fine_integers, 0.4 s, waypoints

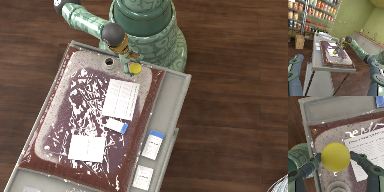R 308 -386 903, 37 10 -93, 26 -97 0, 32, tips 0 -22 96, 0 21 96. L 341 69 1147, 10 -99 -7, -94 -12 32, 83, tips 0 50 96, 0 -49 97. Camera 721 -816 2097, -25 29 -92, 76 65 0
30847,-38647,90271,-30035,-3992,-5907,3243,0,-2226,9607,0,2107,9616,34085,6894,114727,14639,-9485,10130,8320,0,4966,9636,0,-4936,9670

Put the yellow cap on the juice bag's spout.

26233,-39764,89870,-30095,-3730,-5907,1784,0,-975,9319,0,400,9114,34095,6893,114728,14632,-9486,10140,8320,0,4966,9636,0,-4936,9670
